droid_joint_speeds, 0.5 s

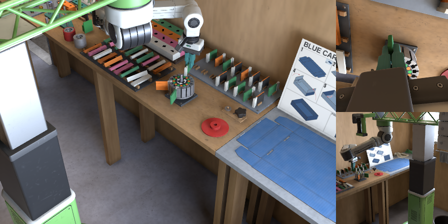R joints -72 71 98 110 -65 -90 -60, 720 105 111, 4 8 -100, 35 -94 -6, 7. Torso joints 540. Base. Camera -415 -911 1161, 53 54 -65, 70 -71 -1

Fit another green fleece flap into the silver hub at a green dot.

[-0.02, -0.02, 0.01, -0.05, -0.01, 0.03, 0.05, 1.00, 0.000, 0.000, 0.000, 0.000]
